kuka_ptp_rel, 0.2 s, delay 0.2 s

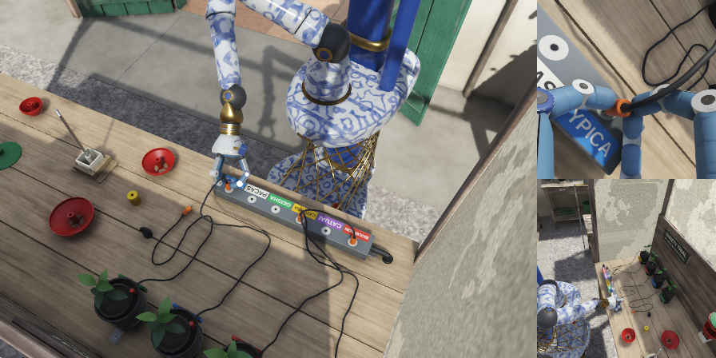R joints 78 62 66 134 29 -16 -19, 530 -24 860, 67 37 -64, 56 -82 10, 12, tips 0 -20 133, 11 7 131, -4 9 131. Torso joints 502. Base. Camera 903 477 1805, -41 -37 -83, -62 78 -4

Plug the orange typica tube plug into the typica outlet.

PTP_REL {A1 0.18, A2 -0.47, A3 0.19, A4 0.09, A5 0.21, A6 0.30, A7 0.14}
GRIP(14.0)
SET_thumb({thumb_x 0.0, thumb_y -0.9, thumb_z -0.2})
SET_middle({middle_x -1.3, middle_y 0.3, middle_z 0.0})
